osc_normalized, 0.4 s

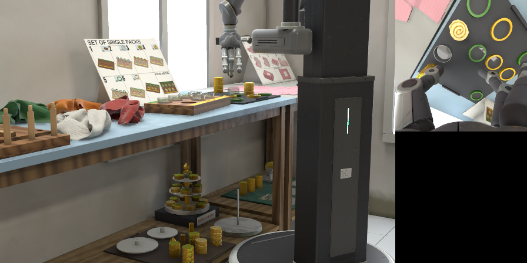R 657 -50 114, -1 0 -100, -89 45 0, 80, tips 0 -53 176, 30 125 157, 0 50 178, -30 125 157. Base. Camera -1518 1248 277, 87 -45 -17, -46 -89 -1

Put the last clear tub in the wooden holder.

[0.233, -0.242, -0.119, -0.002, -0.001, -0.020, -0.05, 0.000, 0.000, 0.000, 0.000, 0.000, 0.000, 0.000, 0.000, 0.000, 0.000, 0.000, 0.000, 0.000, 0.000, 0.000]
